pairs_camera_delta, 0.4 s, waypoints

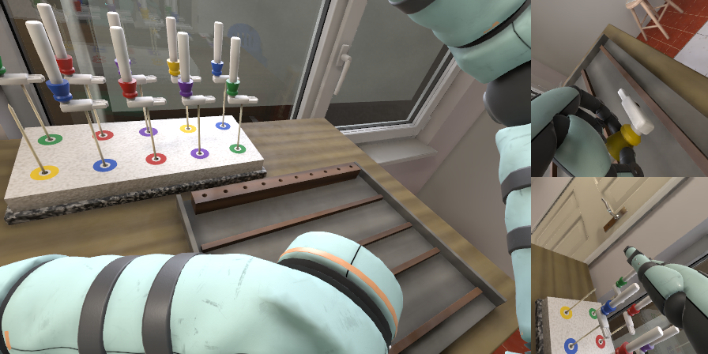R -150 -129 246, -40 65 64, -87 -49 -5, 25, tips 47 87 63, 22 121 81, 3 129 86. L 90 197 307, -20 71 67, -88 17 -44, 9, tips 14 -23 90, 16 -53 92, 5 -37 54. Base. Head -29 20. Camera 383, 18 -75 -64

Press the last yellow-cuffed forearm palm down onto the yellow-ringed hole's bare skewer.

R: position x=-1 y=+0 z=+0 rotation rx=+0.0 ry=+0.0 rz=-0.1 grip=-1 thumb thumb_x=+0 thumb_y=+0 thumb_z=+0 index index_x=+0 index_y=+0 index_z=+1 middle middle_x=+0 middle_y=+0 middle_z=+1 | L: position x=-57 y=-53 z=+17 rotation rx=+15.5 ry=-3.1 rz=+8.3 grip=-9 thumb thumb_x=+0 thumb_y=-5 thumb_z=-2 index index_x=+1 index_y=+10 index_z=-5 middle middle_x=+0 middle_y=-1 middle_z=-2 | base forward=+0 left=+0 turn_left=+0.0
